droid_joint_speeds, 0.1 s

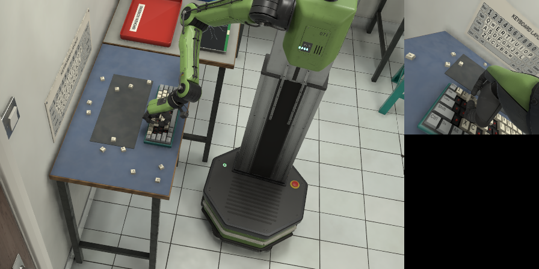R joints -35 46 113 -82 109, 248 -463 51, 1 -3 -100, 13 -99 3, 5, tips 18 32 107, 18 59 108, 6 45 63, -10 42 56. Torso joints 820. Base. Camera 1375 -139 1517, -61 -8 -79, -25 96 10

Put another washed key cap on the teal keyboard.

[0.05, -0.07, -0.08, 0.04, -0.07, 1.00, 0.000, 0.000, 0.000, 0.000, 0.000, 0.000, 0.000, 0.000, 0.000, 0.000, 0.000, 0.000, 0.000, 0.000, 0.000, 0.00]
